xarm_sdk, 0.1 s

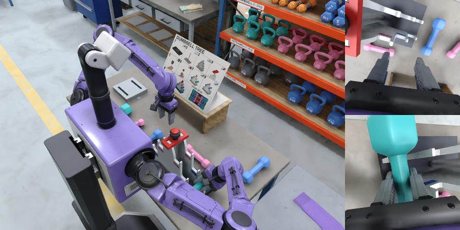R 309 -238 127, -32 46 -83, -3 87 50, 31. L 346 38 312, 0 0 -100, -10 99 0, 50. Base. Camera -186 -661 1181, 45 56 -70, 77 -64 -1
right.set_servo_cartesian([309.1, -238.2, 126.6, 149.0, -15.3, -169.2])
right.set_gripper_position(278)
left.set_servo_cartesian([346.2, 38.0, 311.9, 180.0, -0.1, -174.1])
left.set_gripper_position(455)
base.move(0.0, 0.0, 0.0)

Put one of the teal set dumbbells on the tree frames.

right.set_servo_cartesian([305.6, -223.9, 121.4, 148.6, -15.6, -170.3])
right.set_gripper_position(133)
left.set_servo_cartesian([345.9, 39.6, 311.7, 180.0, 0.0, -174.1])
